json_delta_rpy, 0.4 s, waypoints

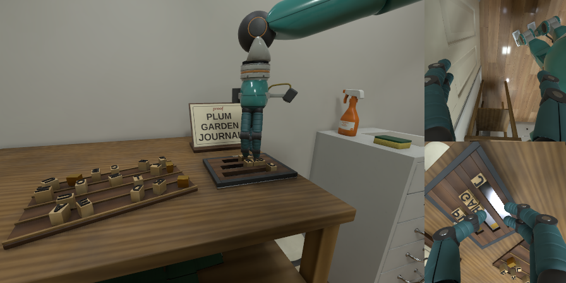R 378 -412 73, -2 0 -100, -47 88 1, 26, tips 0 -22 146, 12 21 147, -12 20 147. L 193 339 275, 1 0 -100, -50 -87 -1, 126, tips 0 75 145, 12 -74 147, -12 -74 147. Base. Head -46 16. Camera 168 -67 200, 67 -69 -27, -72 -70 0

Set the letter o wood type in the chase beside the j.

{"right": {"position": {"x": 57.7, "y": 90.7, "z": 5.6}, "rotation": {"roll": -0.5, "pitch": -0.7, "yaw": -33.6}, "thumb": {"thumb_x": 0.0, "thumb_y": 0.5, "thumb_z": 0.0}, "index": {"index_x": 0.0, "index_y": -0.1, "index_z": -0.1}}, "left": {"position": {"x": 0.4, "y": 0.1, "z": 0.0}}, "base": {"forward": 0.0, "left": -0.1, "turn_left": 0.0}}
